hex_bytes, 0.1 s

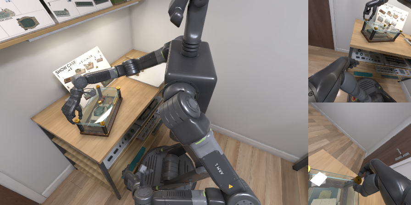R -429 675 545, -3 100 -3, -45 -4 -89, 14, tips 17 27 125, 15 67 125, 6 45 69, -10 42 62, -21 41 56. L -67 750 305, 31 66 69, 95 -21 -23, 96, tips 15 12 123, 21 -106 124, 4 -106 125, -13 -107 122, -28 -104 102. Base. Camera 804, 0 70 71, 100 -1 0

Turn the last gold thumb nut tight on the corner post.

8047FF7FD800800800D667AE81B80084F7EA800800800800800800800800800800800800800800800800000800800800800800800800800800800800800800800800800800800
